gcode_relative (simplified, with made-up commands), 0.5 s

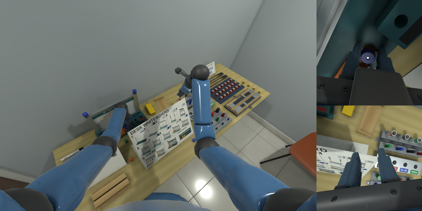R 659 -136 349, 38 20 -90, 82 -52 23, 33. L 608 227 38, 0 0 -100, -50 -86 0, 33. Base. Head 0 52. Camera 106 0 918, 62 0 -78, 0 -100 0

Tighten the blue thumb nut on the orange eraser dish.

T2 G91 G1 X0.8 Y2.7 Z-0.2 A0.1 B0.0 C22.9 S17.6
